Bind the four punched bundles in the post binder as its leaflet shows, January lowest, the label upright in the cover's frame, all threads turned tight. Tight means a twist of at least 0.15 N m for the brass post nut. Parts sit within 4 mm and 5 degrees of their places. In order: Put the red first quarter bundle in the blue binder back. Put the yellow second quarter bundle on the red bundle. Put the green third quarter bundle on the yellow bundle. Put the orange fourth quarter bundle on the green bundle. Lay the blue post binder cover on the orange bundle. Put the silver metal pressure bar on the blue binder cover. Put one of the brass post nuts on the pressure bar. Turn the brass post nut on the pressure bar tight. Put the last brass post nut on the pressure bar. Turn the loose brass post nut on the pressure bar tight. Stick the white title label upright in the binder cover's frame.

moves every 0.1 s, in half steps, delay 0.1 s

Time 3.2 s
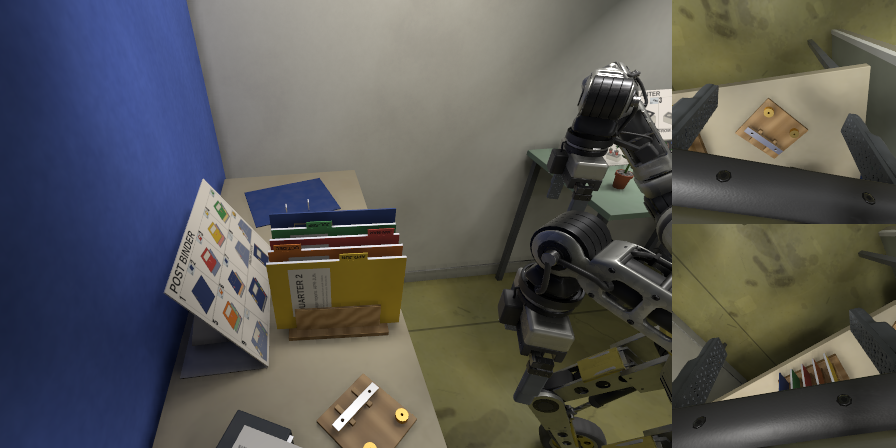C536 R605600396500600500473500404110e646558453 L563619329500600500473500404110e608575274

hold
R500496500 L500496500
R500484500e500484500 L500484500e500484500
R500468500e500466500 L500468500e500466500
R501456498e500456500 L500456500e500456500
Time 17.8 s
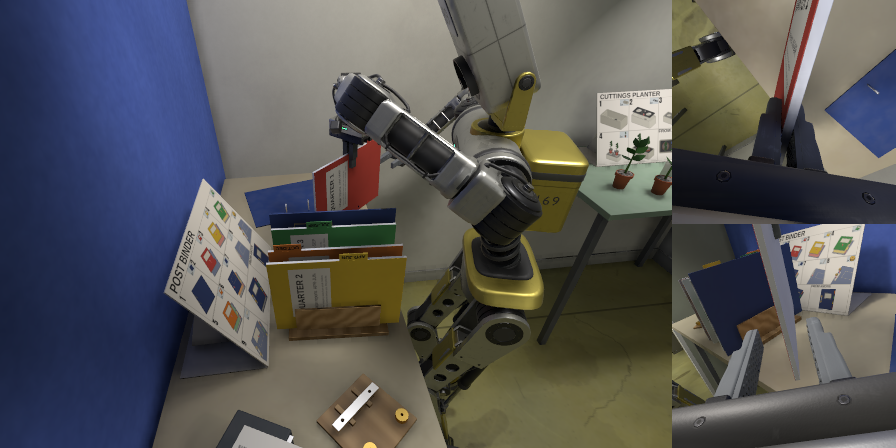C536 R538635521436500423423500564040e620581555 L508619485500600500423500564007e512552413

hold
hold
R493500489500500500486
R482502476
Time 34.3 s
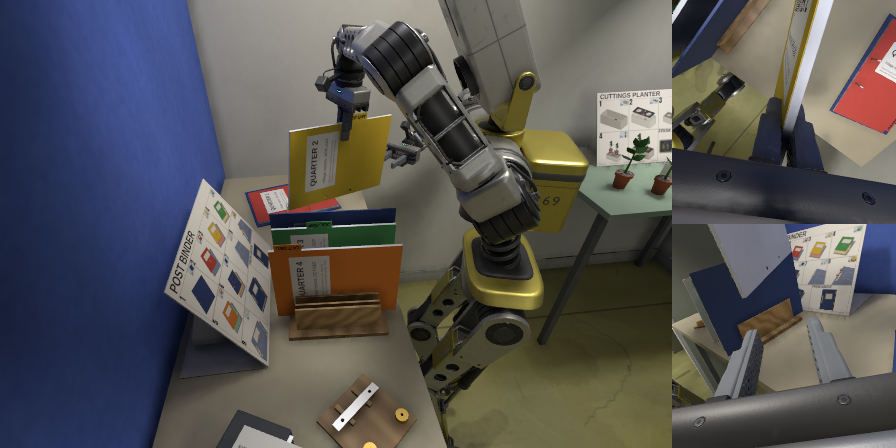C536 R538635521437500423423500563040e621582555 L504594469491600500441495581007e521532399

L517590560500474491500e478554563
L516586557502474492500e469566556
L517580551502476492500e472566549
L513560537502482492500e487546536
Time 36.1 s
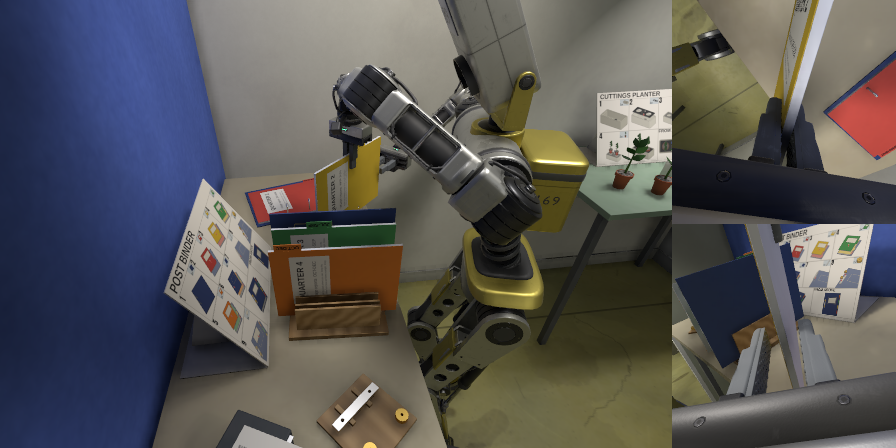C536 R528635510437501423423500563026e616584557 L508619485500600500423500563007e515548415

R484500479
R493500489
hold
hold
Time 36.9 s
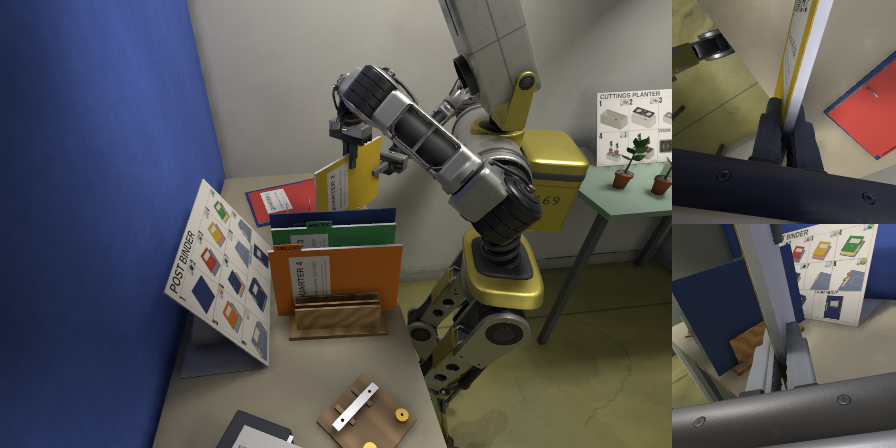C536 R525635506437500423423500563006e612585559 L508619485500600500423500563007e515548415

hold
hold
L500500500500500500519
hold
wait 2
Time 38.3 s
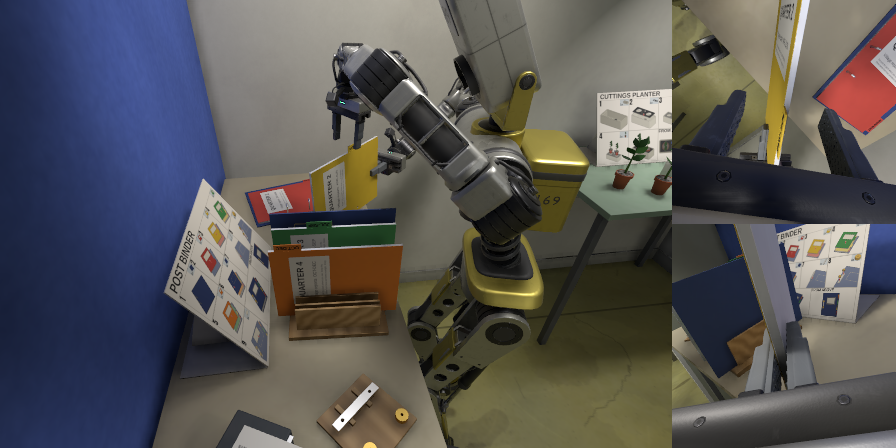C536 R522637509434500425425510565007e609586559 L504599485490599506434488574071e518540410

R448524560462512469500 L451476509508542530500
R443528564459514467500 L448484514506542533500
R441530563456514468500 L446490518505540535500
R441530563456514468500 L444496521504540534500
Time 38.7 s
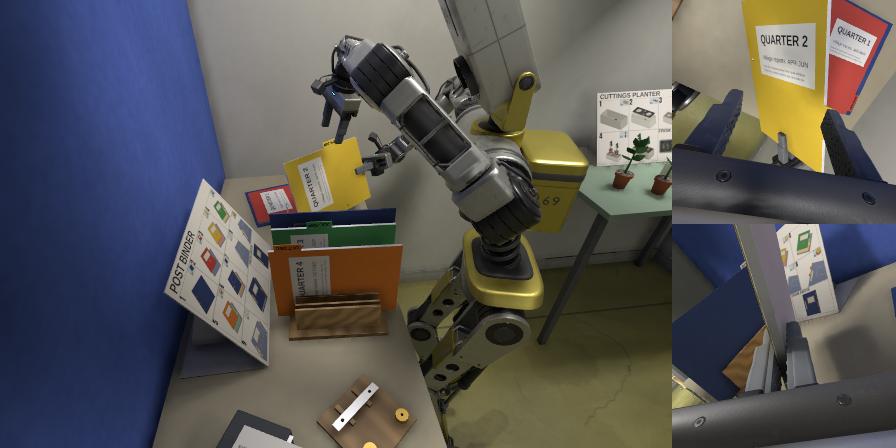C536 R510643523427496432439547563007e597591561 L492595488470594518466472590071e518539406

R442532566458514469500 L445502524503540536500e496502495
R442534566458516469500e439522498 L444504526503540536500e496502495
R442534566455516470500 L449506526501538535500e491506495
R440534565455516470500 L450508523500536532500e489508496
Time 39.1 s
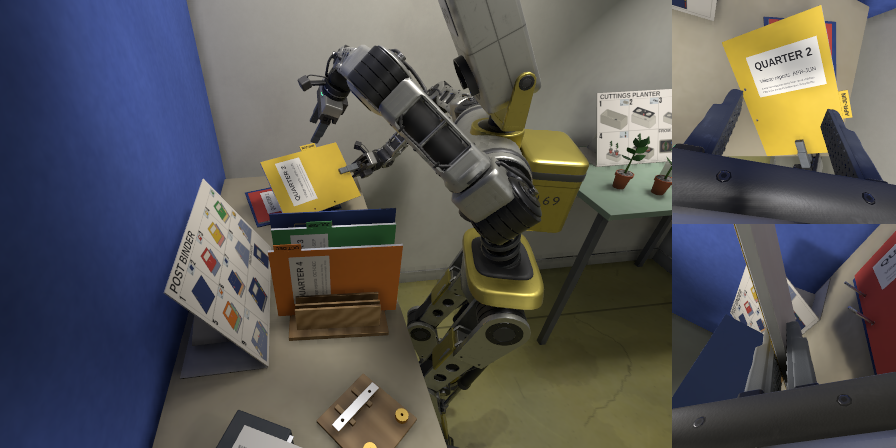C536 R498650535419495441458575551007e588595561 L482595493455584529498467594071e517539406

R442538566455518470500 L461506520501530526500
R442538566454518472500 L474504513502520517500
R445538565453518473500 L486502508501512510500
R447538562455518474500 L494500503500504504500
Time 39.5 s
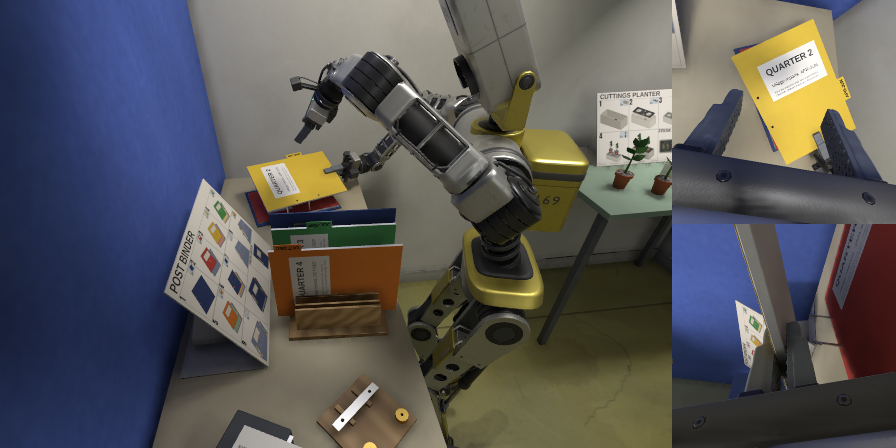C536 R485658550411497454484596524007e575601558 L474596496448576539523468592071e514541405

R456530553463516479500 L500500500
R470520536476512486500
R484510521485508494500
R493504508
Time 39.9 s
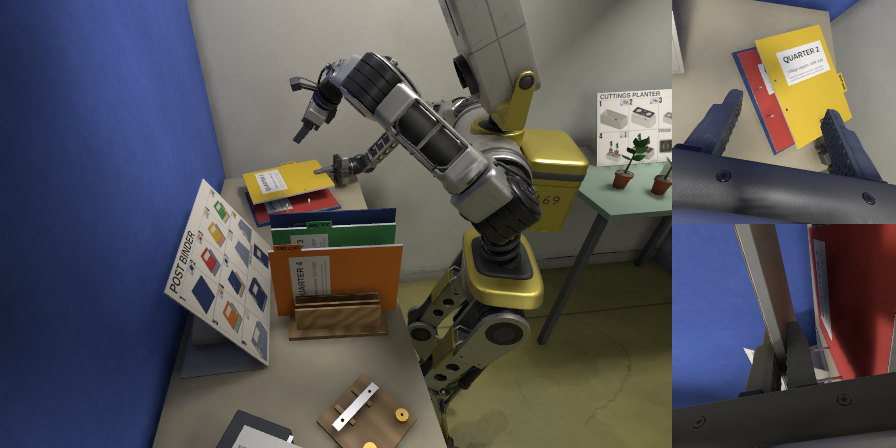C536 R476665560406501465501600501007e567609554 L474597497447575539524468592071e514541405

hold
hold
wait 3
R501494498499500502500
hold
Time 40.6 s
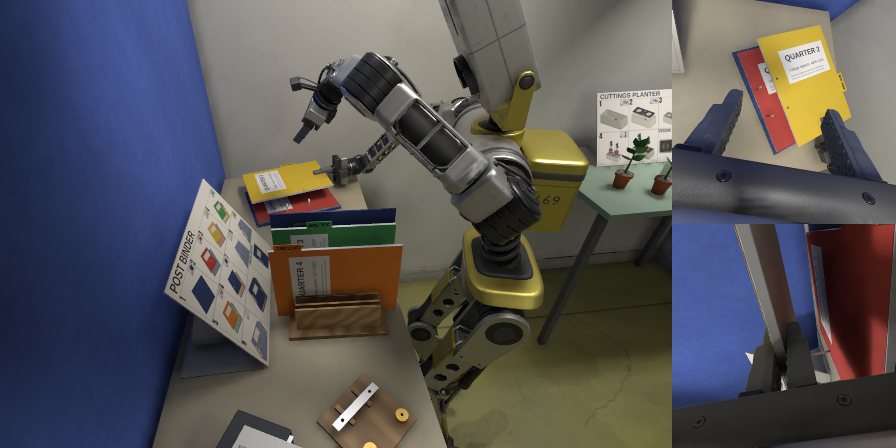C536 R476665560406502465501600501007e566609554 L474597497447575539524468592071e514541405

hold
hold
R508500486
R515500469498498503500
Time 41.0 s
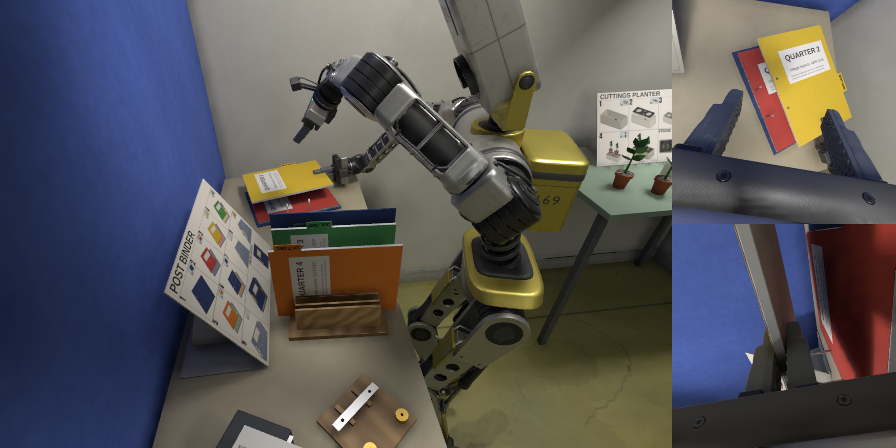C536 R476665560406502465502600501007e567609554 L474597497447575539524468592071e514541405

R520500461
R520504461500498504500
R513506473
R504504489
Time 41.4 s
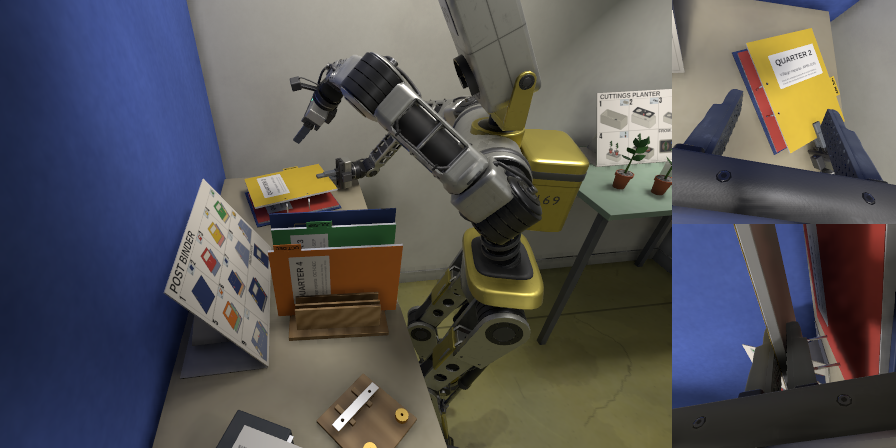C536 R481666552407501464501600501007e571607556 L474597497447575539524468592071e514542405

R501504498
R500506500499500502500
R501506498501500498500
R501506498503500495500
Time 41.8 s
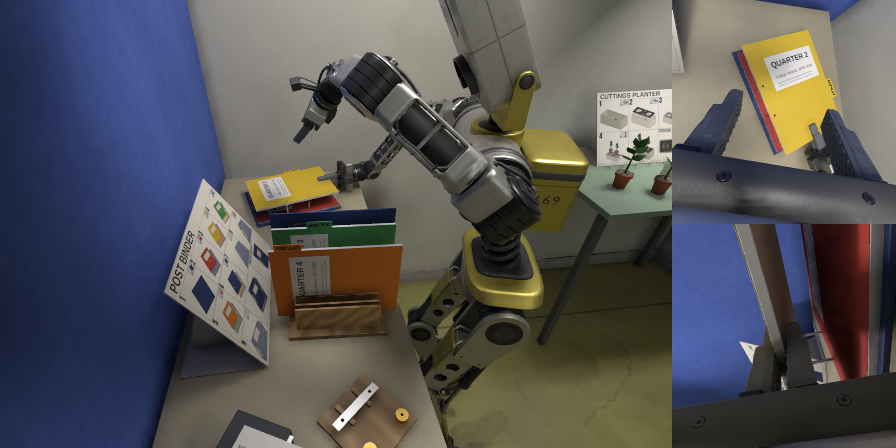C536 R481668552407501464501600501007e570608555 L474597497447575539524468592071e514541405

R500506500502500492500
R500506500502500492500
R500504500503500495500
R500504500502500497500
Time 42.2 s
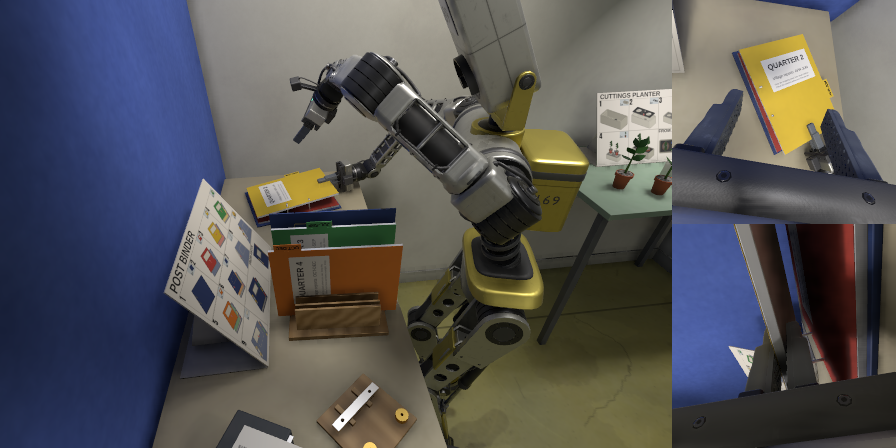C536 R481670551407510464509599504007e571606556 L474597497447575539524468592071e514541405

hold
hold
hold
R500496500499498502540
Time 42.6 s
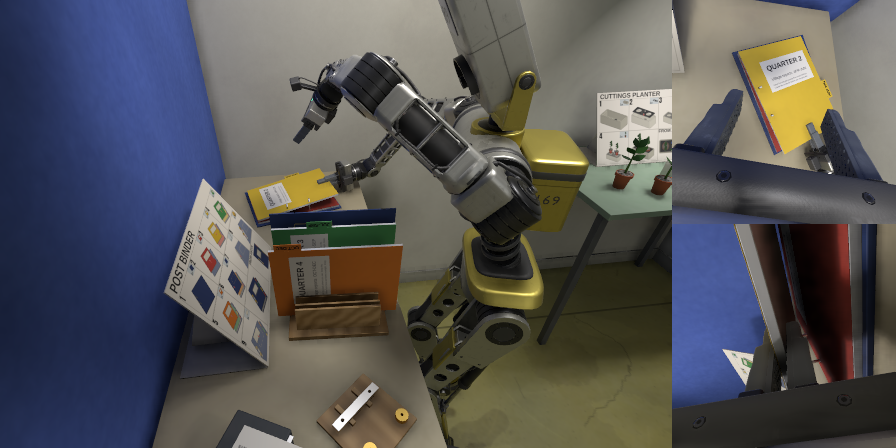C536 R481671551407512465511599505007e571605556 L474597497447575539524468592071e514541405

R500496500499498502540
R503500499499500502524
Re496498500
R502500504 L503502490499498497500
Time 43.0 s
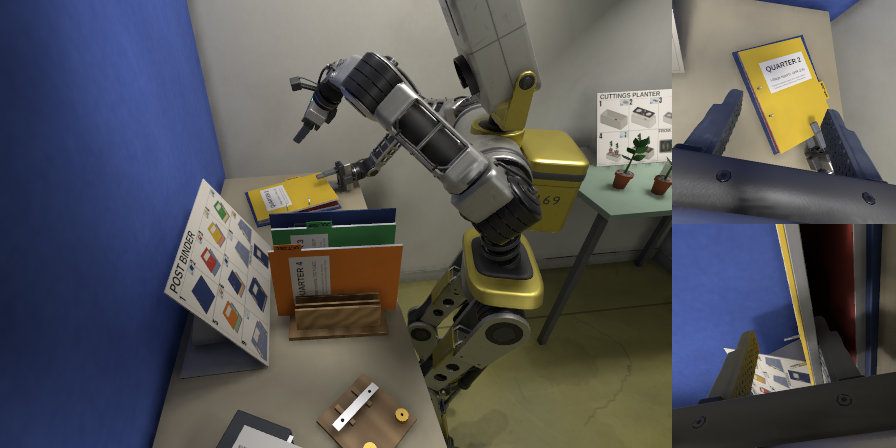C536 R481670551407512464511599504049e571605556 L474597497447575539524468592071e514541405

R506498510 L509506473496496491500
R514500520501500498500 L515514444489494482460
R523500532502500497500 L525524415485490473460e487490449
R530500540503500495500 L534528395482488467460e488488436
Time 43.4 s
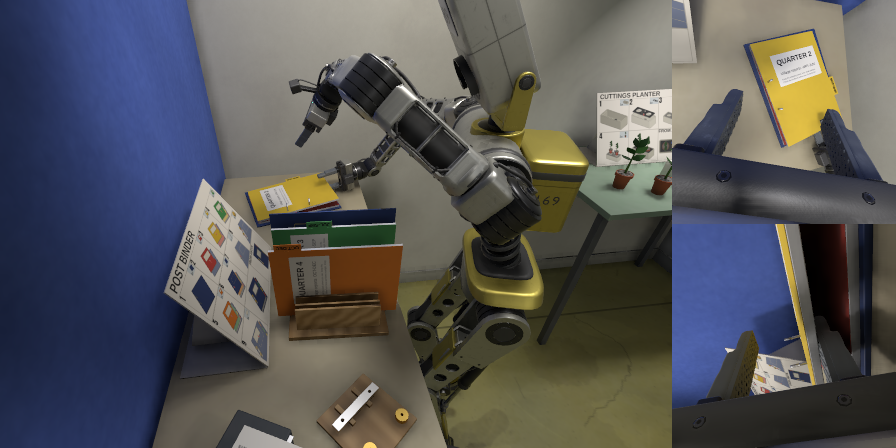C536 R482670553407512464511599504049e571605556 L476598490452580535519470594069e513541401

R535498543506500494500e527494509 L537530385480488466486e486494428
R541490537512496500491e538492510 L538530384481488469500e485500425
R546478524521492507500 L538530384483490470500e489502422
R549466503531488518500 L536528383482492471500e493506423
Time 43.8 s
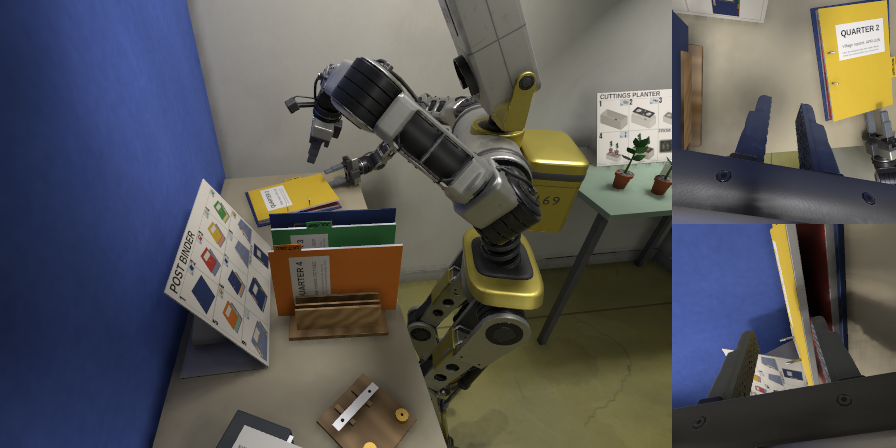C536 R489670562408516463513599509040e577603558 L483605466470593520504480598024e510540385

R550458480539482524500 L536528383483494474500e496510422
R554452466541480530500 L534528386484494475500e500512422
R554452457540480532500 L532528390483496477500e503514426
R555456451540480532500 L529524408486498480500e505514438
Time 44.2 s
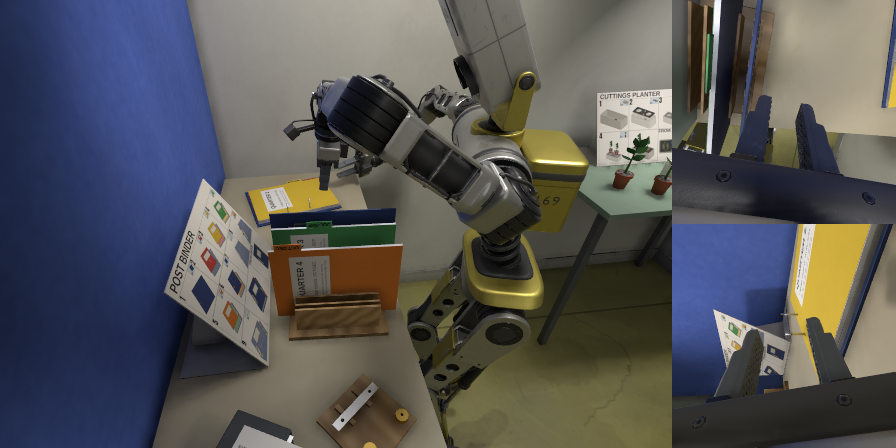C536 R502659558411510455490591539040e590596561 L492611438491599506496493600024e510542363

R555456448540478534500 L520516436492498486500e506510457
R554458445540478534500 L511508465495498493500
R554458445538480535500 L503504486
R555460444538480535500
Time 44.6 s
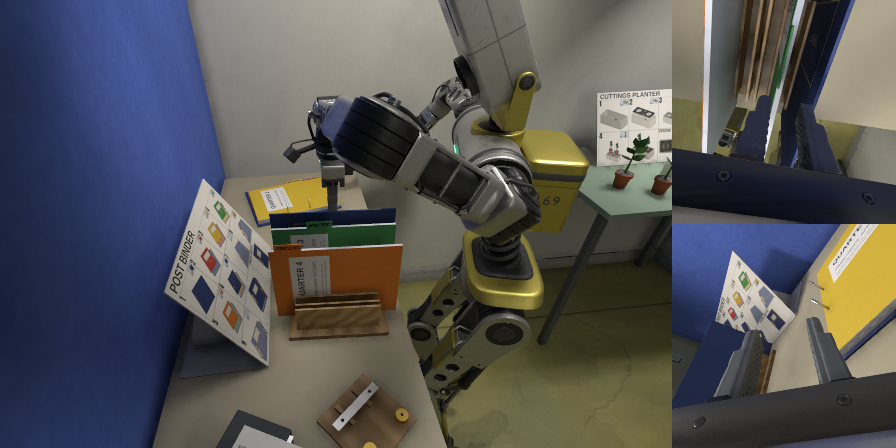C536 R513651548416504445465573559040e599591561 L496614426500600501494499600024e511544357

R554462441538480535500
R554464441538480535500
R554464441537480537500
R553466443535482536500
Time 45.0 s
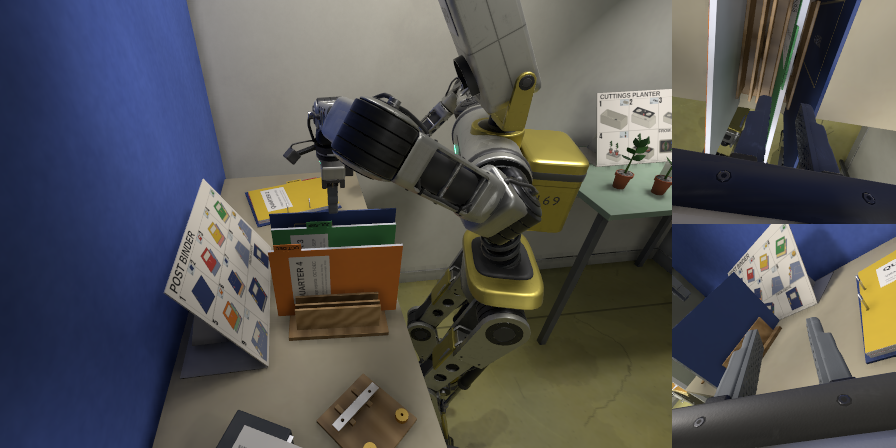C536 R527641534426500433438537569040e612584558 L496615426500600500494500600024e511544357

R552468444534482533500
R543474453528484527500
R529484468519488520500
R517492482509494512500e518502492
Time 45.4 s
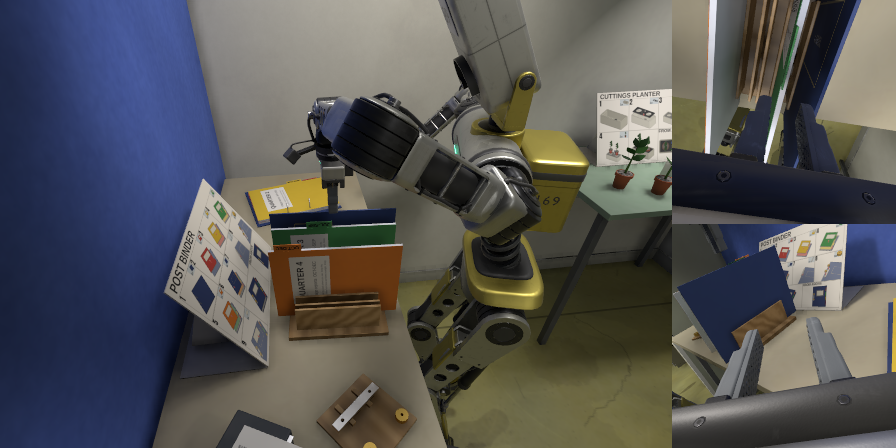C536 R536635523434500425425507566040e619581556 L496615426500600500494500600024e511544357

R506496494504498505500e509502496
R501498498e503498499
Re500500500 L500500500
hold
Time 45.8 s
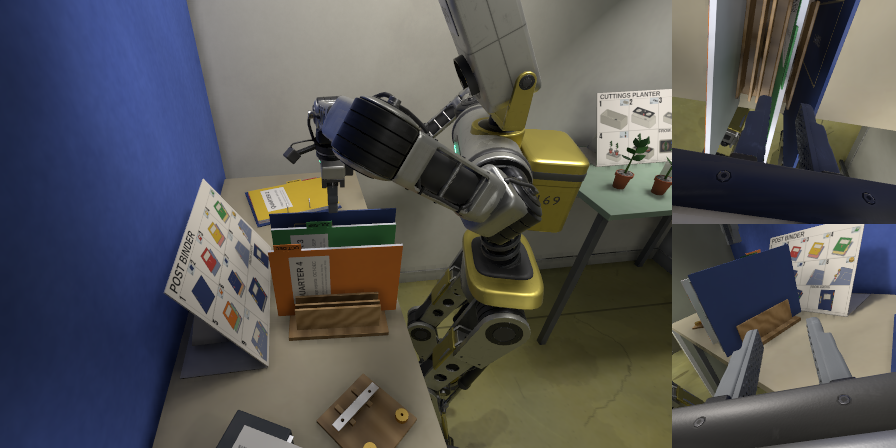C536 R538634521436501423423500564040e621580555 L496614426500600500494500600024e511543357

L500506500
L500516500498502499500
L498532499
L498548499
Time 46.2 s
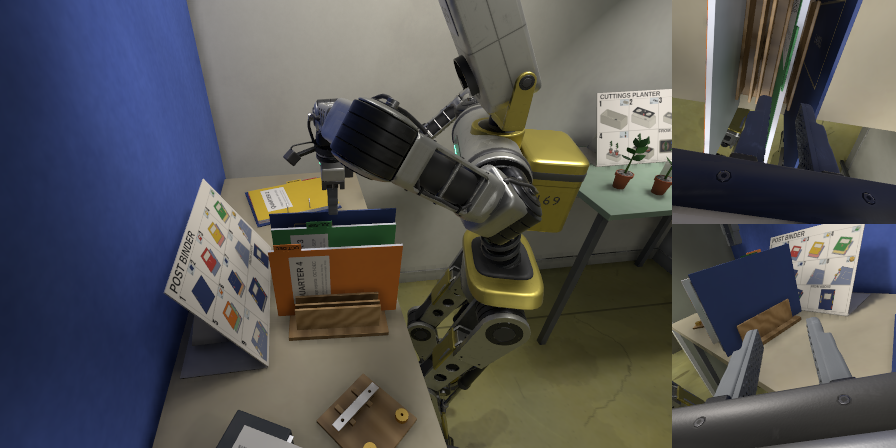C536 R538634521436500423423500564040e621581555 L496617426500600500495500600024e509545358

L500556500
L500558500e485518510
L500556500e487516511
L501554498e487518511
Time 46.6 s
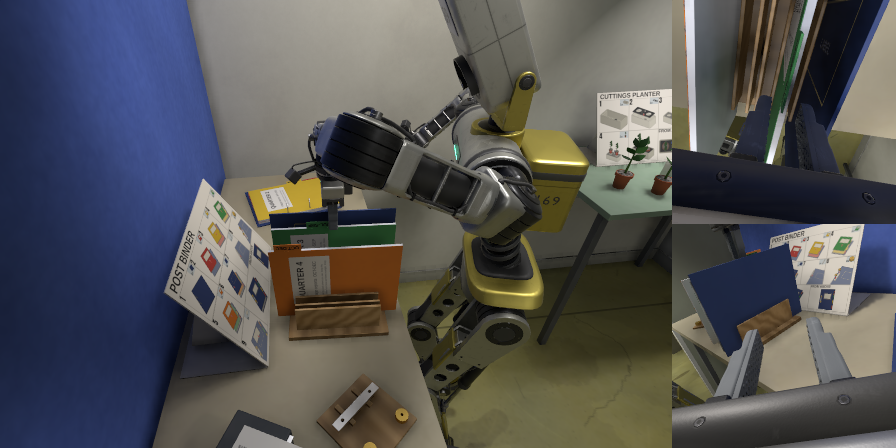C536 R538634521436501423423500564040e621581555 L496628426500600500495501600024e507549359

L501544498e489516507
L500530500
L499516502
L500506500
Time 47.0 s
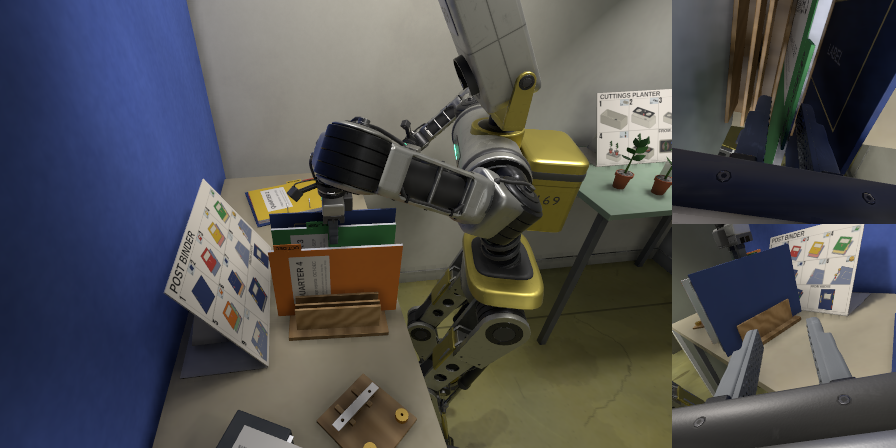C536 R538634521436501423423500564040e621581555 L496638426500600500495501600024e504552361

hold
hold
L500500500500500500477
hold
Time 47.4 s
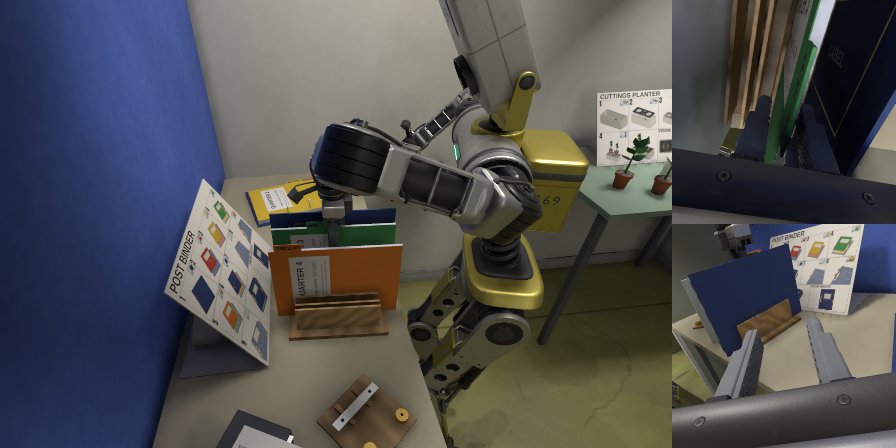C536 R538634521436500423423500564040e621581555 L496638426500600500495500600006e504552361

L500502500
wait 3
L498492499
L498476499
L500444500
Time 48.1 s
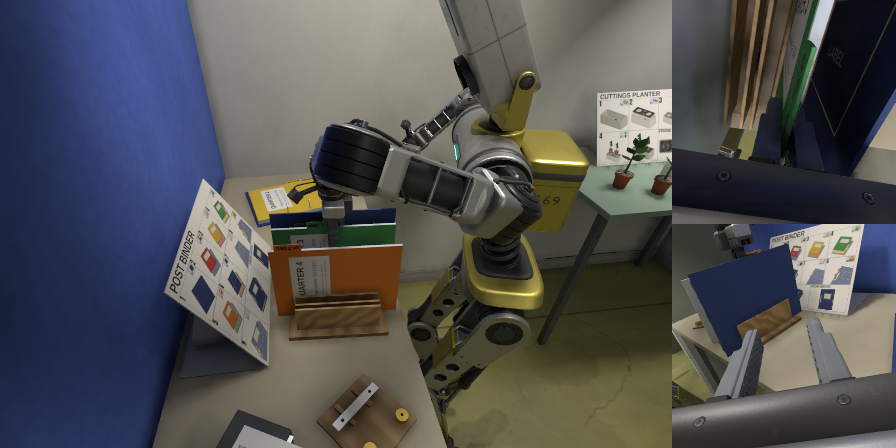C536 R538634521436501423423500564040e621581555 L496637426500600500495500600007e504552360

L500414500e524464486
L500394500e531458485
L500386500e531460485
L500382500e532462488
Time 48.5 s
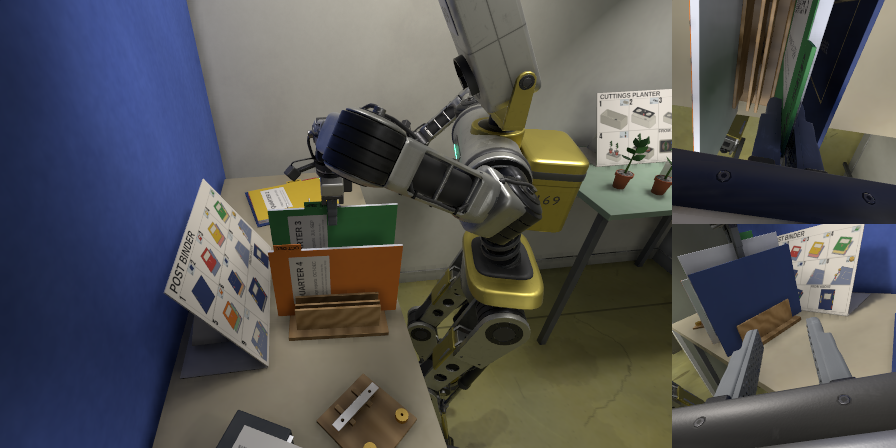C536 R538634521436500423423500564040e621581555 L496621426501600499495501600007e508546358

L500382500e531462494
L502382501e530466501
L501382503e527468506
L499384502e525468512
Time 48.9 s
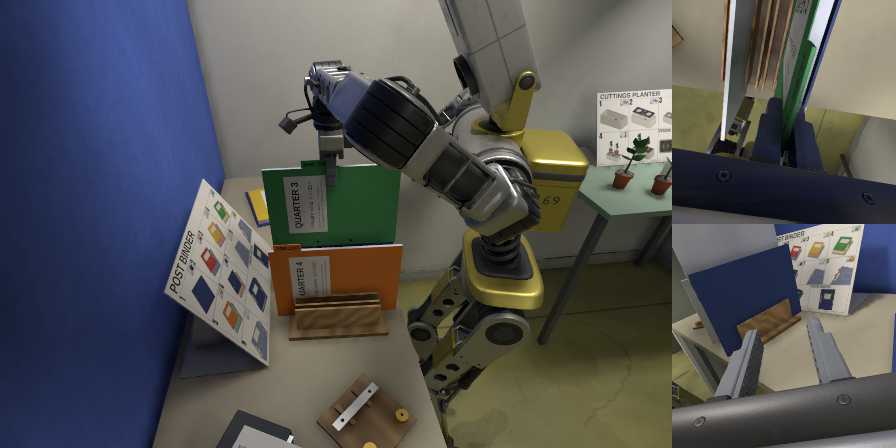C536 R538634521436500423423500564040e621581555 L496595426501600499495501600007e515538356

L500388504e524468518
L501410519503494502500e519472527
L503440539506486506500e514476536
L506484563506480506500e506482547
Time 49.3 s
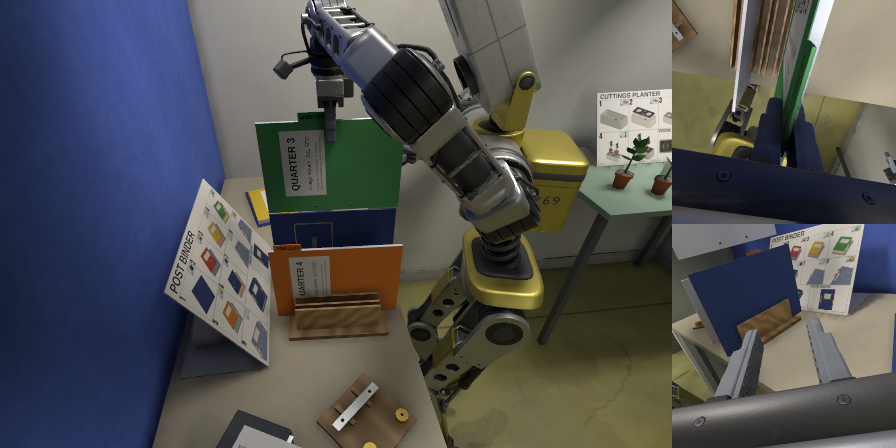C536 R538634521436500423423500564040e621581555 L496572428500600501493499600007e520531361

L509522586507476504500e500490557
L510550593507472504500e495496566
L511562591503472502500e493502569
L514570586501470498500e493506574
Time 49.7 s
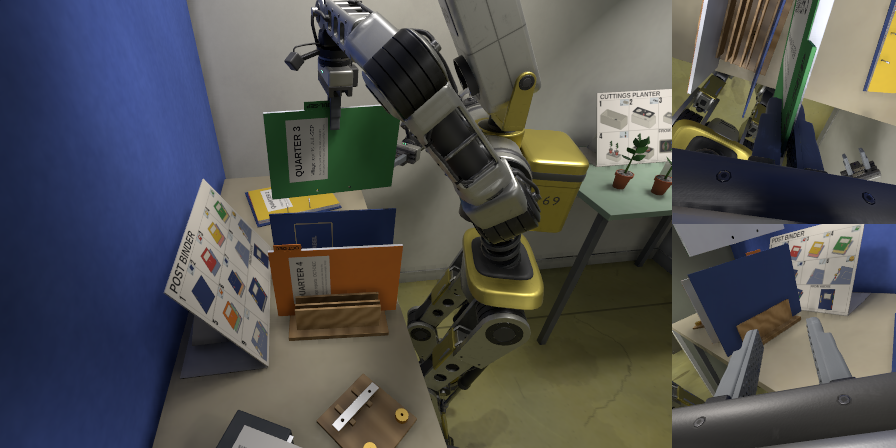C536 R538634521436501423423500564040e621581555 L498576447496600505473494596007e520529377

L516576582501468498500e493510577
L517580579499468497500e494516579
L519582575498468496500e497522583
L520586571498466496500e493534581
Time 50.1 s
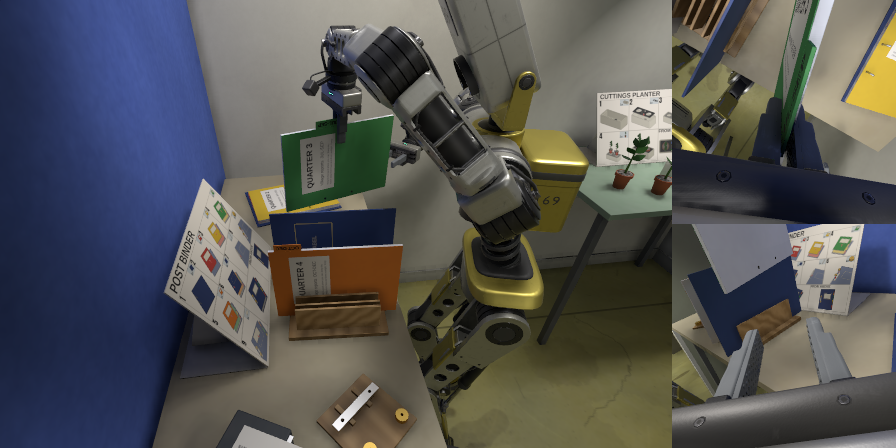C536 R538634521436501423423500564040e621581555 L502593465497600503451495587007e519532395

L521586569498464496500e484550576
L523582566498466495500e478562571
L524576559498470495500e482564564
L517556544498478496500e488552546
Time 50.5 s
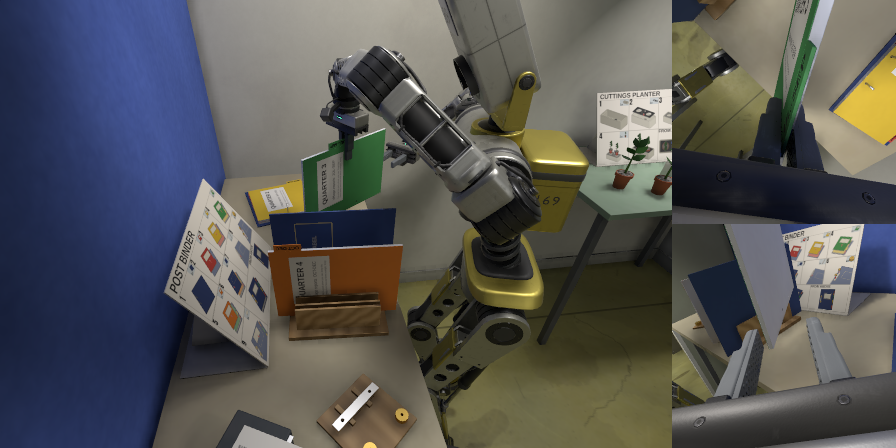C536 R538634521436501423423500564040e621581555 L506612480499600501430499571007e515545411

L512534527498486499500e495532529
L507514513
L501504503
hold
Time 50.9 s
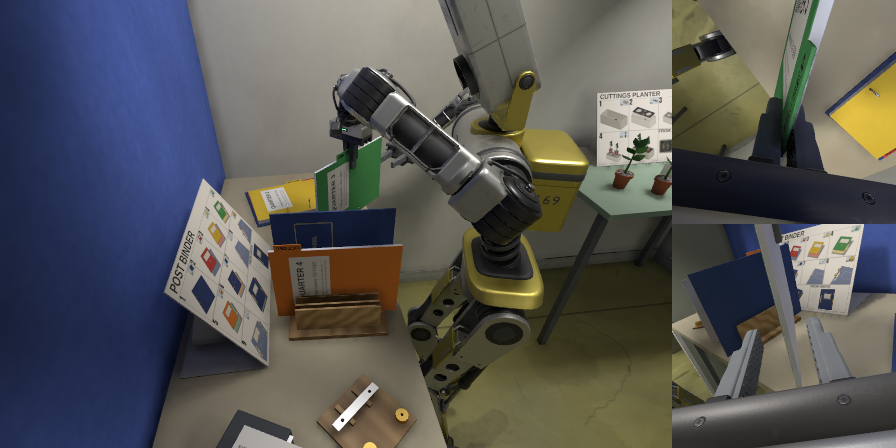C536 R538634521436501423423500564040e621581555 L509619485500600499423500564007e514549415

hold
R493502492499500502486
R486502480
R473502466
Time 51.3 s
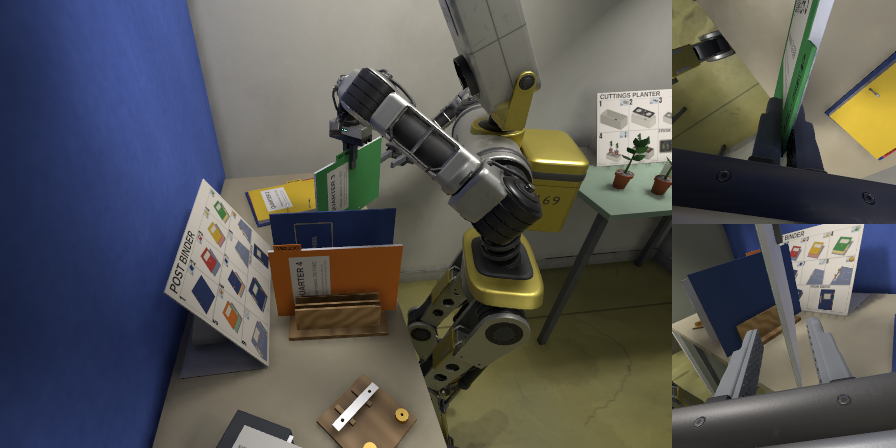C536 R537635520436500423423500564026e620581555 L508619485500600500424500564007e514549415

R464504459
R463502456
R467500461
R476500470
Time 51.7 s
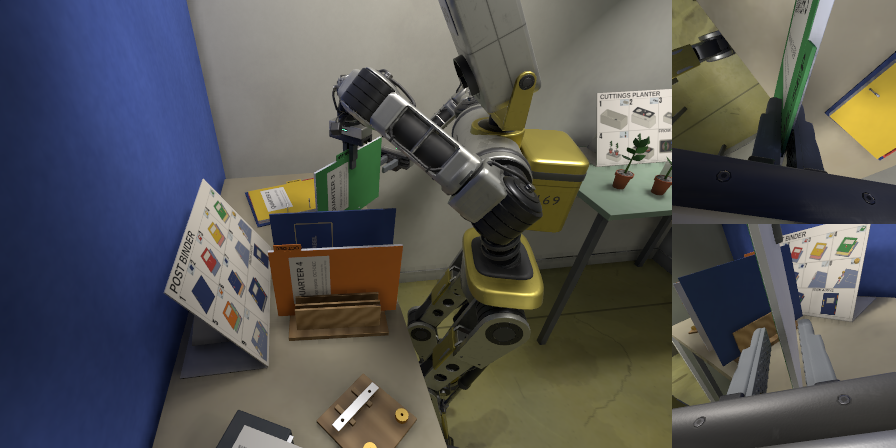C536 R531635512436500423423500564026e616583557 L508619485500600499424501564007e514549415

R485500482
R493500492
hold
hold
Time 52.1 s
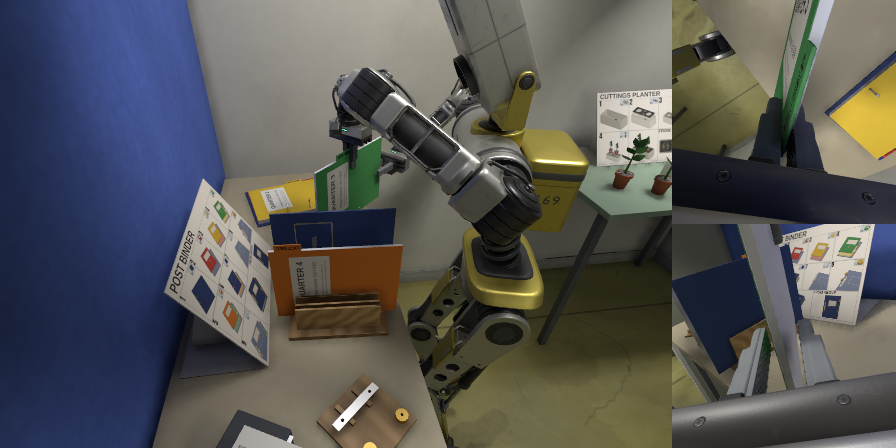C536 R527635507436500423423500564026e613585558 L508619485500600500424500564007e514549415

R500500500498500499474
hold
hold
R500500500
